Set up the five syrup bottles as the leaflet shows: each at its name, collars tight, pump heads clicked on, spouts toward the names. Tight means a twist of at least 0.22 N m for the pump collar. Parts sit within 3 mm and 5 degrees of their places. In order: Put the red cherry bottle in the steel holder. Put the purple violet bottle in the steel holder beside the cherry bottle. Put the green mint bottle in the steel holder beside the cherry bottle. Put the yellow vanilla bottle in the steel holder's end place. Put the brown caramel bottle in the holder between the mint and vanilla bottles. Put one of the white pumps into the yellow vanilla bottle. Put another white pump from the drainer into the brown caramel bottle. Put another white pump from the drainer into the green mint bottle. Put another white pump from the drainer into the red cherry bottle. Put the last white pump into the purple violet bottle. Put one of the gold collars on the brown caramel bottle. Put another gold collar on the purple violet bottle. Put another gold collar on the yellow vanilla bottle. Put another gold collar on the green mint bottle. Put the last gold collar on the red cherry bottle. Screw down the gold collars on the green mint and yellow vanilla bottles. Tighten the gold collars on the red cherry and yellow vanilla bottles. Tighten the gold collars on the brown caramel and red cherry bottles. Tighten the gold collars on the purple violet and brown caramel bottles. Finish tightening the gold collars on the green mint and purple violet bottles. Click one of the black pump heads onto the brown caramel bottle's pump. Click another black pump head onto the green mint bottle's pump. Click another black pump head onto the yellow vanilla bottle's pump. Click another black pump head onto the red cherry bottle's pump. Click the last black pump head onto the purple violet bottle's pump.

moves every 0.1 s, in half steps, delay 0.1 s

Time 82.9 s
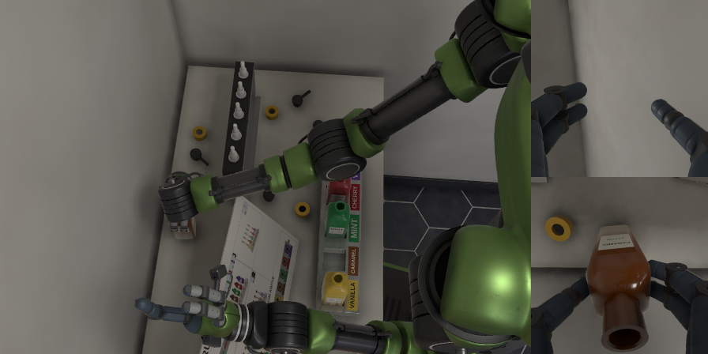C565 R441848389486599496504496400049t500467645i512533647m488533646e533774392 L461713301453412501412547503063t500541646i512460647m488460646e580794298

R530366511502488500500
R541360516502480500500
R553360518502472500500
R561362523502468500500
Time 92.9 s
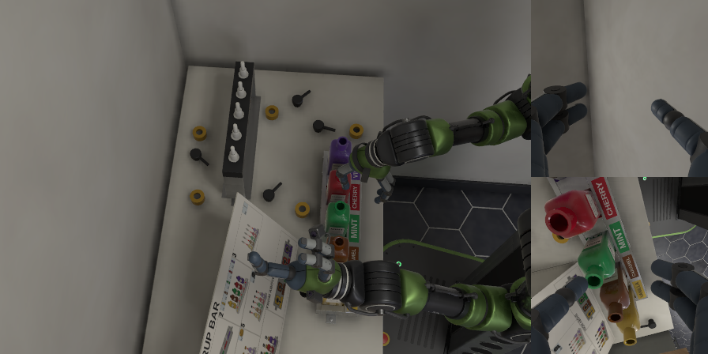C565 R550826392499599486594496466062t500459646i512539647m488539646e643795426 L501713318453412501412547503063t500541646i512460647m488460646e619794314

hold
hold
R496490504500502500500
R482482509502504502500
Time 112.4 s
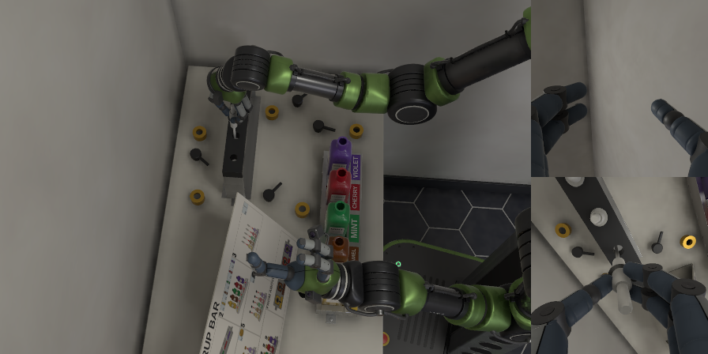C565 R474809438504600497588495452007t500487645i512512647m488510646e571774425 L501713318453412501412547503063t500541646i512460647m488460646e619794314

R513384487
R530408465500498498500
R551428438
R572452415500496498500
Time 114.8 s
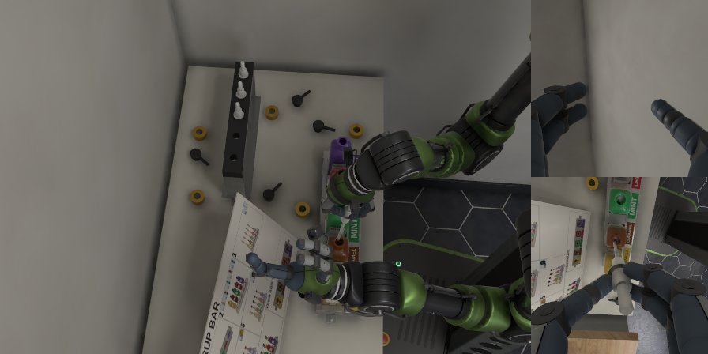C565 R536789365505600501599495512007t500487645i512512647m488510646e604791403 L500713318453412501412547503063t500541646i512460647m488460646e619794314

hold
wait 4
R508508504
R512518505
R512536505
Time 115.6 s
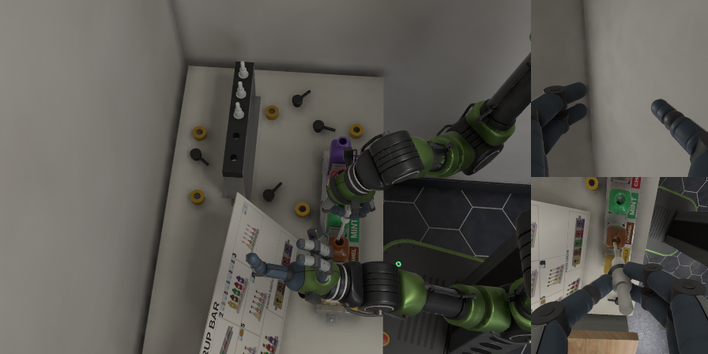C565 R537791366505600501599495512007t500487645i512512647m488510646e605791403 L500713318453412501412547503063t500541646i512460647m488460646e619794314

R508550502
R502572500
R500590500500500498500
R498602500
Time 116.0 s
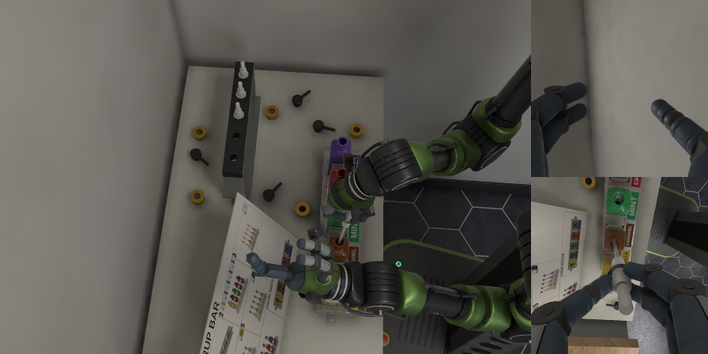C565 R537801366505600501599494512007t500487645i512512647m488510646e611793407 L501713318453412501412547503063t500541646i512460647m488460646e619794314

R498606500500500498500
R498604500500500498500
R500596500
R500580500
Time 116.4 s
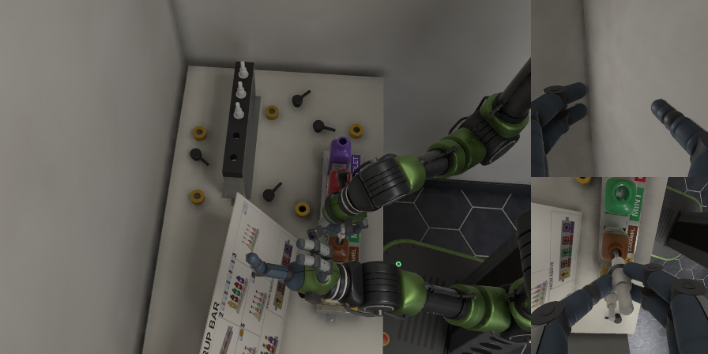C565 R536819365507600501599492512007t500487645i512512647m488510646e616795411 L500713318453412501412547503063t500541646i512460647m488460646e619794314

R502564500500500500500
R502554500
R502548502
R502544502
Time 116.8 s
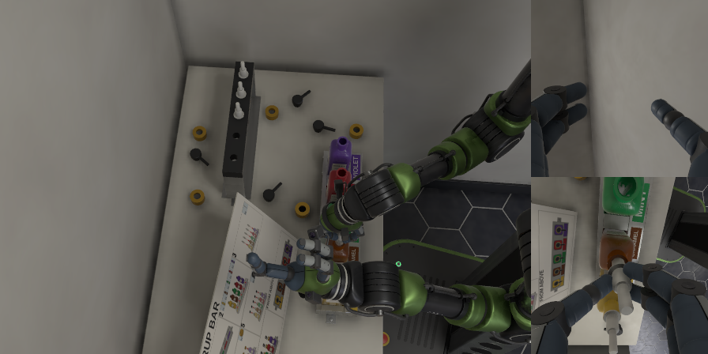C565 R536830365508600502599492512007t500487645i512512647m488510646e619795413 L500713318453412501412547503063t500541646i512460647m488460646e619794314

R504536502
R504522500
hold
hold
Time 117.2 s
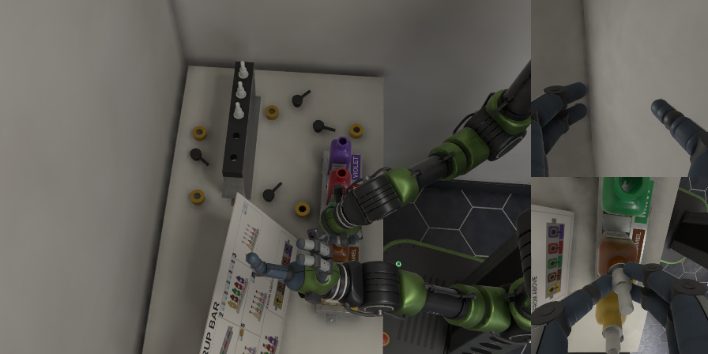C565 R536834365508600502599492512007t500487645i512512647m488510646e620795413 L500713318453412501412547503063t500541646i512460647m488460646e619794314

hold
Rt500507497i500492497m500496498
Rt500502499i500497499m500499499
Rt500499500i500501500m500501500
Rt500498500i500502500m500502500
Rt500497500i500503500m500503500
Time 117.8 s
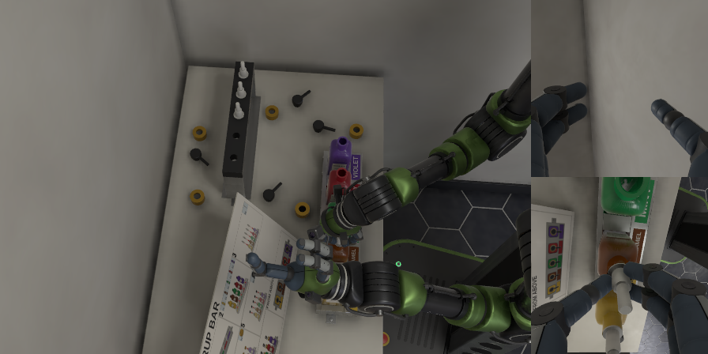C565 R536834365508600501599492512010t500485645i512513647m488511646e620795413 L500713318453412501412547503063t500541646i512460647m488460646e619794314

Rt500496500i500504500m500504500
Rt500494500i500507500m500509500
Rt500496500i500505500
hold
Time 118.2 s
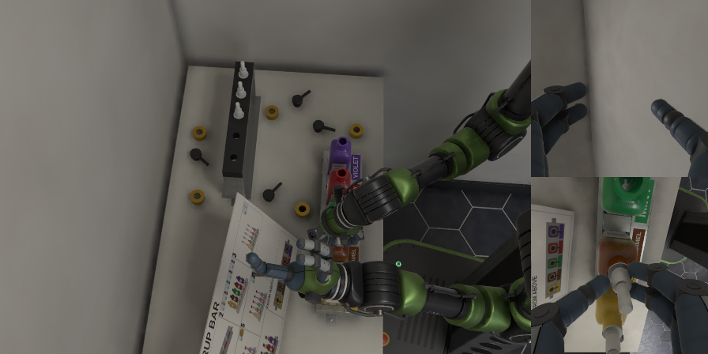C565 R536834365508600501599492512021t500480645i512519647m488517646e620795413 L500713318453412501412547503063t500541646i512460647m488460646e619794314

hold
hold
R502488500
R502470500
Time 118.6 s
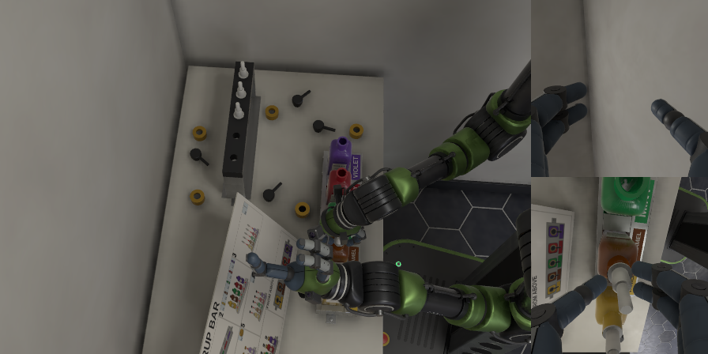C565 R536834365508600502599492512025t500479645i512520647m488521646e620795413 L500713318453412501412547503063t500541646i512460647m488460646e619794314

R502438500
R500412504
R493398514500504498500
R485400529500510498500
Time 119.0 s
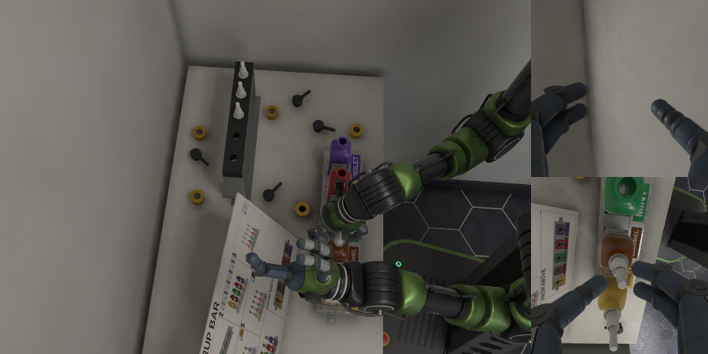C565 R536822366507600501599492512025t500479645i512520647m488521646e617795412 L500713318453412501412547503063t500541646i512460647m488460646e619794314

R467422555500520494500
R452450578500528492500
R439476599500534490500
R431492611500538490500
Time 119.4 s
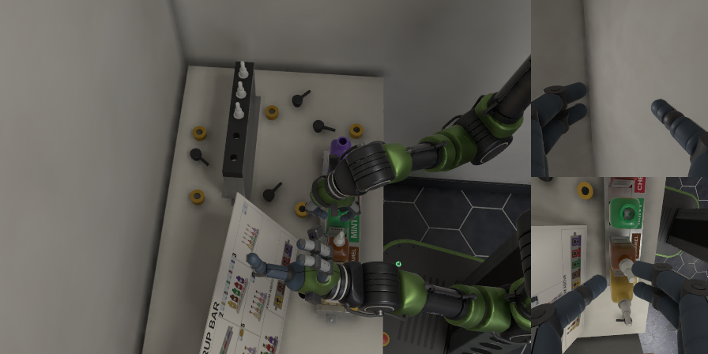C565 R529812377511599500599489498025t500479645i512520647m488521646e609793410 L500713318453412501412547503063t500541646i512460647m488460646e619794314

R427500617500540490500
R425502617500540490500
R425504617498536492500
R427504617500532496500
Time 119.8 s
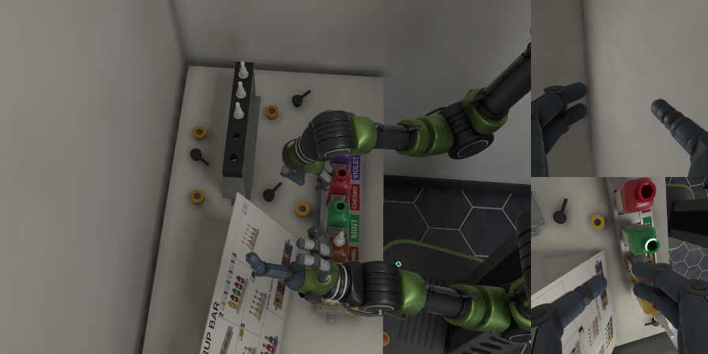C565 R516812396517598496595482476025t500479645i512520647m488521646e599790413 L500713318453412501412547503063t500541646i512460647m488460646e619794314

R427504619500528500500
R427504617502526504500
R425506617504520506500
R425508615506516510500
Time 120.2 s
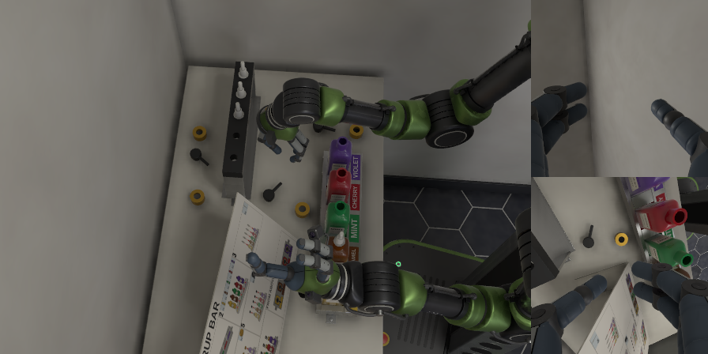C565 R503813416516598493590482461025t500479645i512520647m488521646e590787418 L500713318453412501412547503063t500541646i512460647m488460646e619794314

R425508615505514512500
R425510613505512514500
R425512613507510512500
R425516611507510512500
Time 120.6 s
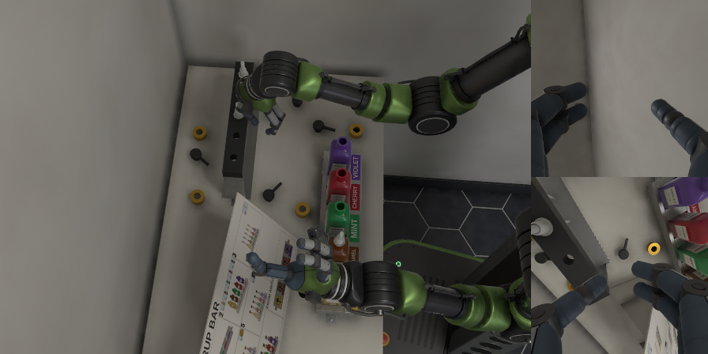C565 R489815435510599495588489454025t500479645i512520647m488521646e582783424 L501713318453412501412547503063t500541646i512460647m488460646e619794314

R429520603506510510500
R436524591504510508500
R453526566
R470524543502504504500
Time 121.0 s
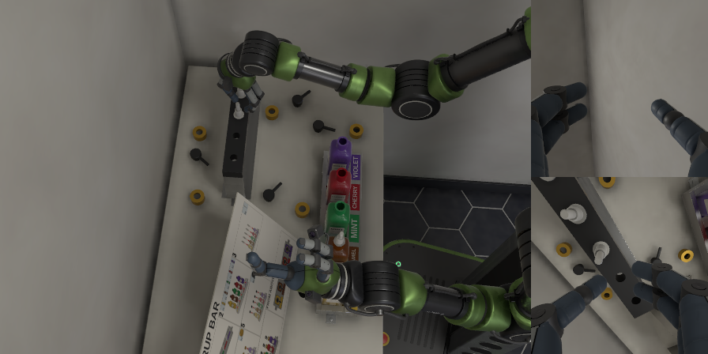C565 R478819451506600496586493449025t500479645i512520647m488521646e574777430 L500713318453412501412547503063t500541646i512460647m488460646e619794314

R487516519
R498508506502502502500
hold
hold
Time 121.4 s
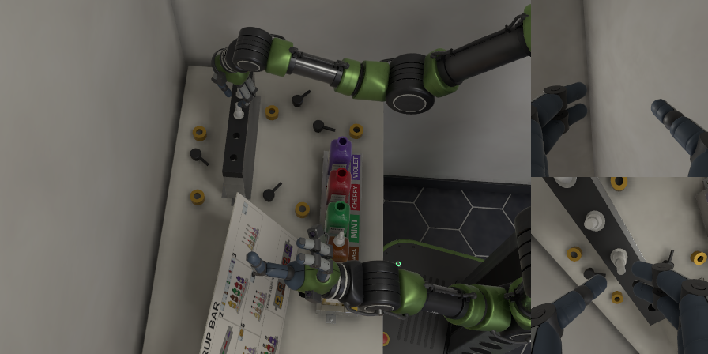C565 R476821454505600497585494448025t500479645i512520647m488521646e573776431 L501713318453412501412547503063t500541646i512460647m488460646e619794314

hold
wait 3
R502498498
R500498498
hold
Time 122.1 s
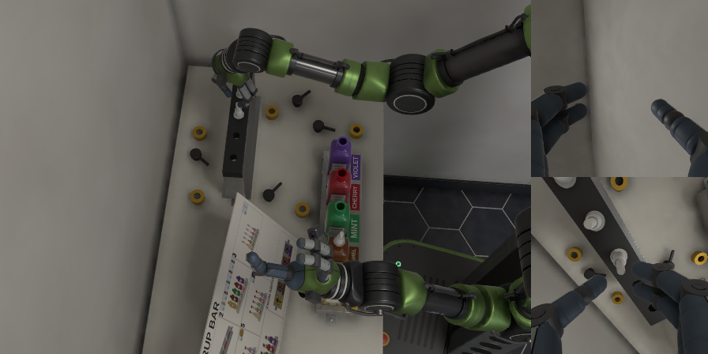C565 R476821454505600497585495448025t500479645i512520647m488521646e573776431 L501713318453412501412547503063t500541646i512460647m488460646e619794314

hold
hold
R502508498
R502518498500500502500
R504538498
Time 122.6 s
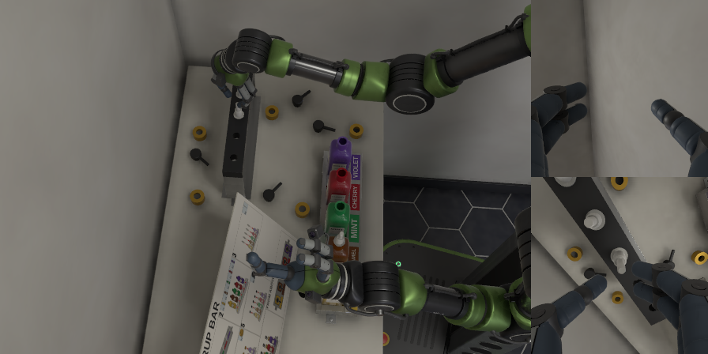C565 R476822453505600497585495448025t500479645i512520647m488521646e573776431 L501713318453412501412547503063t500541646i512460647m488460646e619794314

R504552498
R504562500
R502564500
R502554500
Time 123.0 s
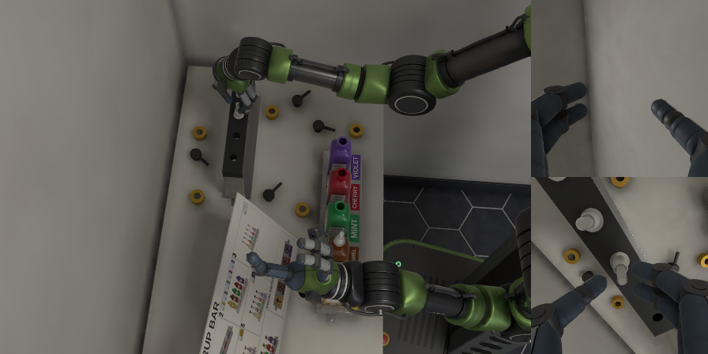C565 R476831453504600497585495448025t500479645i512520647m488521646e574776431 L501713318453412501412547503063t500541646i512460647m488460646e619794314

R502540500
R502522500
hold
hold
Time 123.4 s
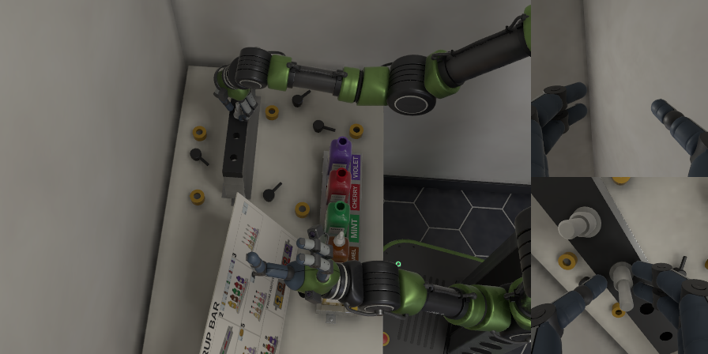C565 R476838453504600497585495448025t500479645i512520647m488521646e574776431 L500713318453412501412547503063t500541646i512460647m488460646e619794314

hold
Rt500503501i500495500m500497501
Rt500504501m500496501
Rt500505500i500494500m500496500
Rt500506500i500494500m500494500
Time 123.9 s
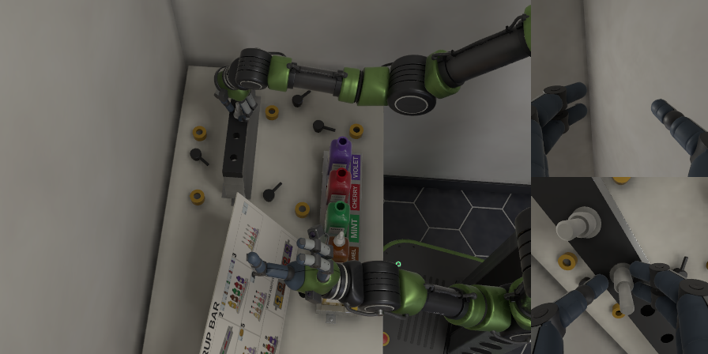C565 R476838453504600497585495448019t500482646i512517647m488518647e574776431 L501713318453412501412547503063t500541646i512460647m488460646e619794314

Rt500506500i500494500m500494500
Rt500506500i500497500m500495500
Rt500501499i500500499m500494499
Rt500500499m500494500
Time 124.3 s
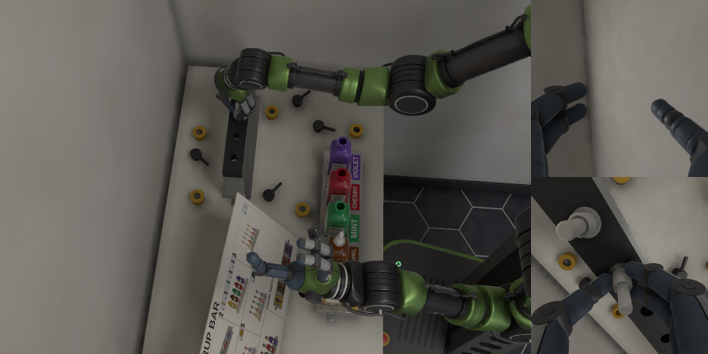C565 R476838453504600497585495448010t500486646i512514648m488513647e574776431 L501713318453412501412547503063t500541646i512460647m488460646e619794314

Rt500506498i500494498m500497499
Rt500510497i500491498m500496498
R504496500t500511496m500496497
R502486500m500495497
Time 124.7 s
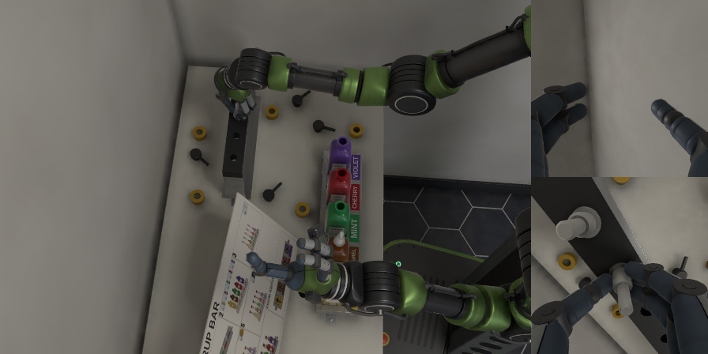C565 R476838453504600497585495448008t500487646i512513647m488511647e574776431 L501713318453412501412547503063t500541646i512460647m488460646e619794314

R502468498t500509497i500491497
R502438498t500508497m500494498
R502408498
R502382500
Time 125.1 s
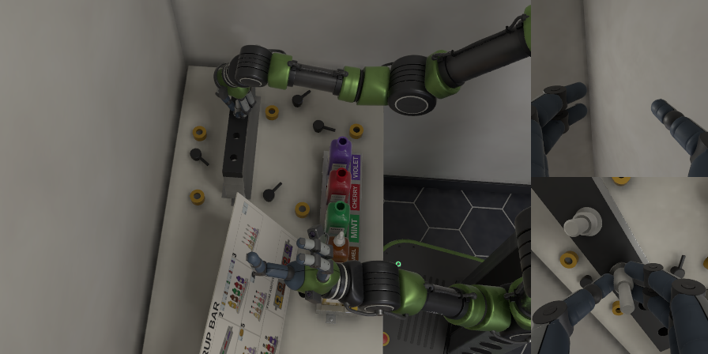C565 R476832453504600497585495448008t500488646i512513648m488512646e574776431 L500713318453412501412547503063t500541646i512460647m488460646e619794314

R502366500
R502360500t500510496i500490496m500493497
R502360500t500511495i500489495m500492497
R504370498i500488495
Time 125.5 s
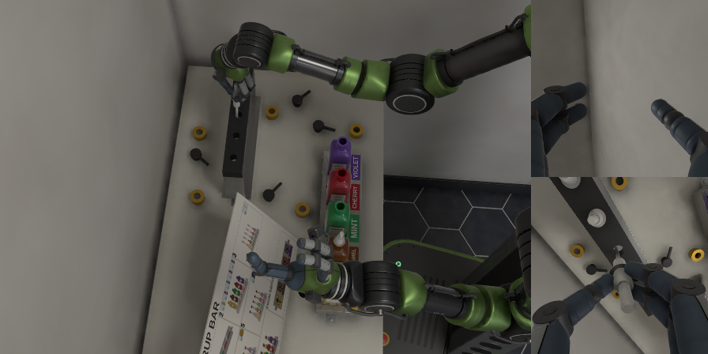C565 R476810453503600497585496448007t500488646i512513647m488511646e571774431 L501713318453412501412547503063t500541646i512460647m488460646e619794314

R510386492
R527408473500498498500
R548430450500496498500
R571452425500494498500
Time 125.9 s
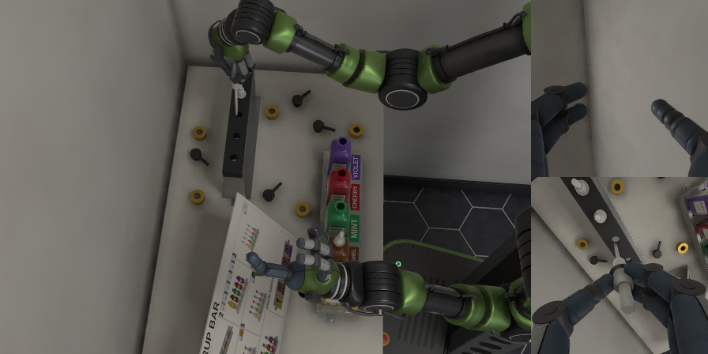C565 R478792451504600497585495448007t500488645i512513647m488511646e569772430 L500713318453412501412547503063t500541646i512460647m488460646e619794314

R588468410498494498500
R597480400498494498500
R599488396498492498500
R599492396500490498500
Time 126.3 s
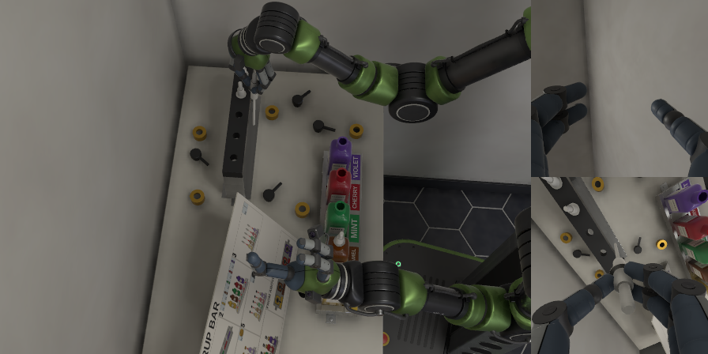C565 R492786436504600497587495451007t500488645i512513647m488511646e577779423 L501713318453412501412547503063t500541646i512460647m488460646e619794314

R599494396500486498500
R599496398500480498500
R601496398498476498500
R601496396498470498500
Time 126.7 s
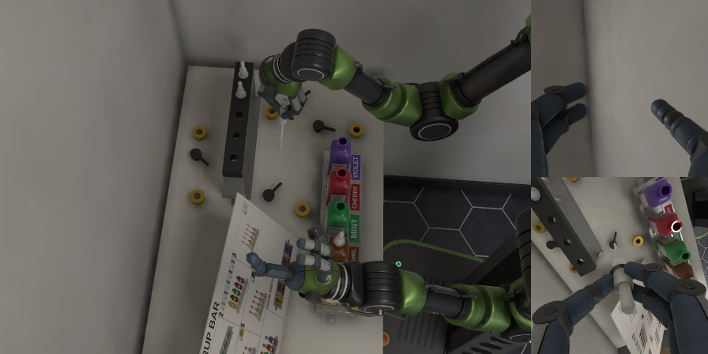C565 R508785419504600498591495459007t500488645i512513647m488511646e588786417 L500713318453412501412547503063t500541646i512460647m488460646e619794314

R601496396500466498500
R601498396500462500500
R599502398500462500500
R592510406498464500500
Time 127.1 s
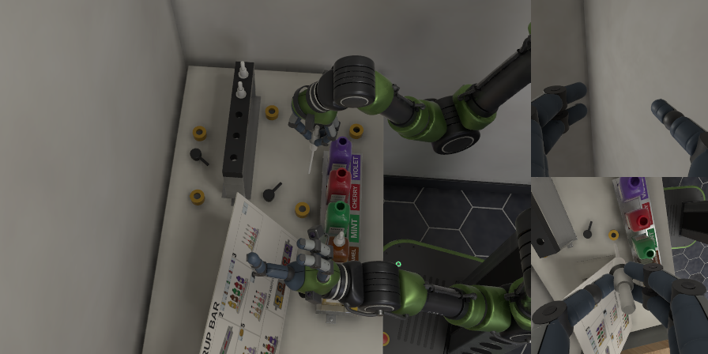C565 R524784402504600499597495478007t500488645i512513647m488511646e599790412 L501713318453412501412547503063t500541646i512460647m488460646e619794314

R582518418500466498500
R559524443500476498500
R538528466498486500500
R517520485498494500500
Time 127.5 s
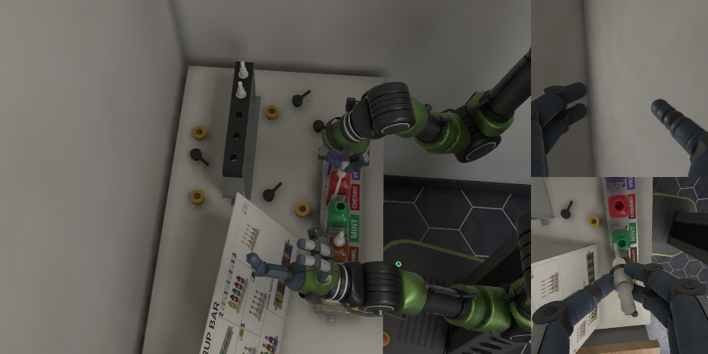C565 R537787389505600501600495495007t500488645i512513647m488511646e608793411 L501713318453412501412547503063t500541646i512460647m488460646e619794314

R508512494t500507498i500491497m500495498
hold
hold
Rt500508497
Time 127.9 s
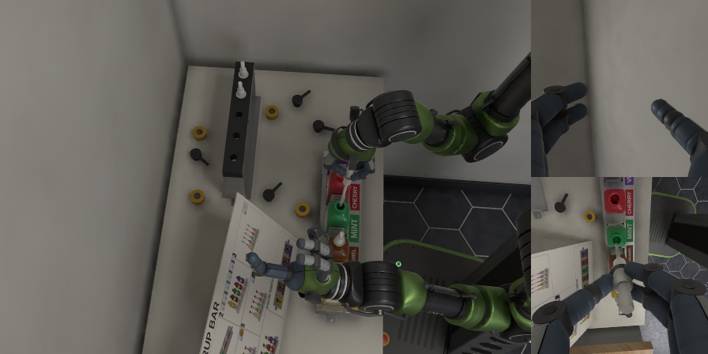C565 R538789387505600500600495497008t500487646i512513647m488511646e609793411 L500713318453412501412547503063t500541646i512460647m488460646e619794314

hold
R502504504
R502512510
R501526512
R502540510
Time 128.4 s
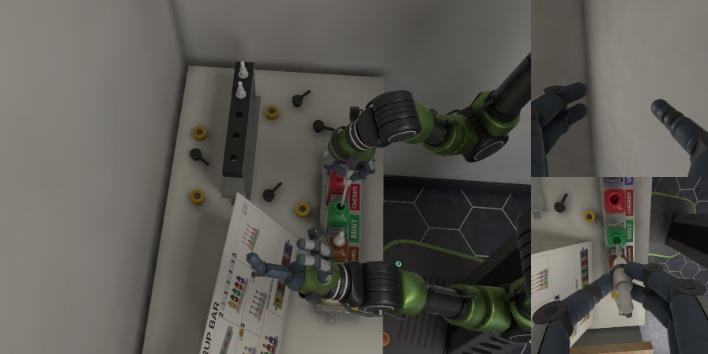C565 R538791388505600500600495497007t500488646i512513647m488511646e611794412 L501713318453412501412547503063t500541646i512460647m488460646e619794314

R502560504
R504580498502500500500
R504596496
R504604494504500500500
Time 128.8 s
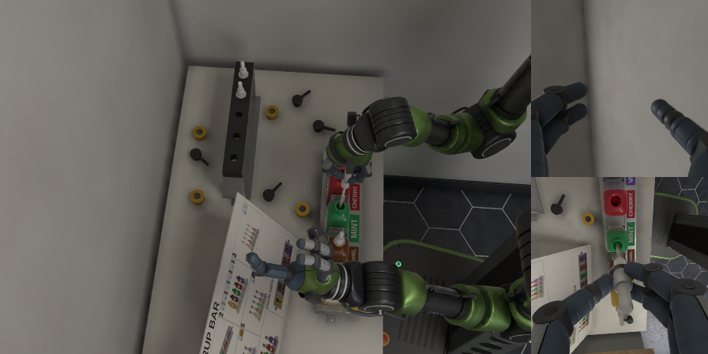C565 R538801389505600500600495497007t500488646i512513647m488511646e618795415 L500713318453412501412547503063t500541646i512460647m488460646e619794314

R502606494
R502602494504500502500t500510496i500490496m500494498
R502590496t500511495i500489495m500493497
R504572498i500488495m500492497
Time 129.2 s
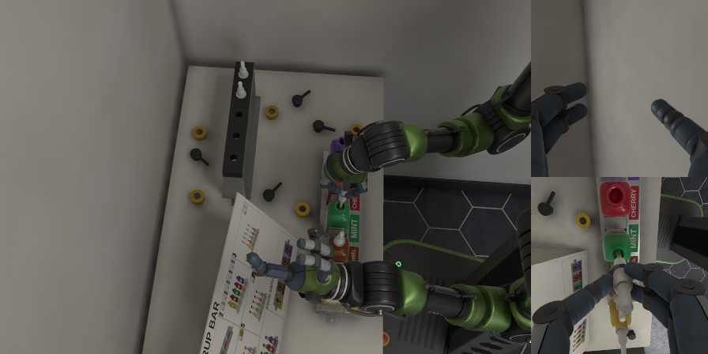C565 R538819388505600503600495497007t500488646i512513647m488511646e626796418 L500713318453412501412547503063t500541646i512460647m488460646e619794314

R504560500
R502552500t500507497i500491497m500495498
R502546500
R502540500
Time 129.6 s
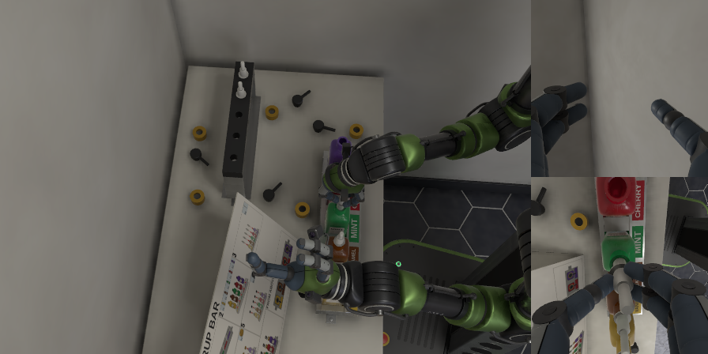C565 R538829387505600503600495497007t500488645i512513647m488511646e629796420 L500713318453412501412547503063t500541646i512460647m488460646e619794314

R504528500t500508497
R504516500
hold
R502500500
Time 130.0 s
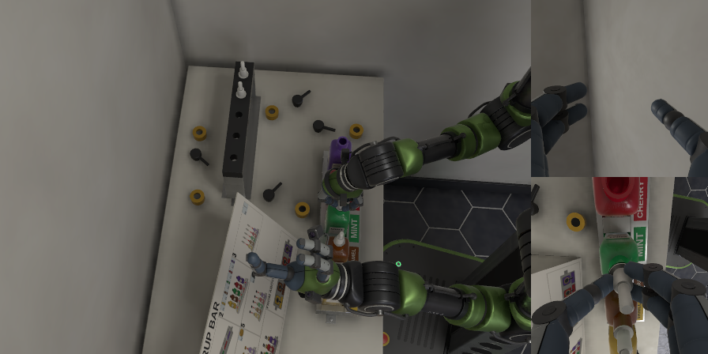C565 R538834388505600503600495497007t500488645i512513647m488511646e630796420 L500713318453412501412547503063t500541646i512460647m488460646e619794314

hold
hold
Rt500504499i500495498m500498499
Rt500500499i500499500m500499500
Rt500499500i500502500m500501500
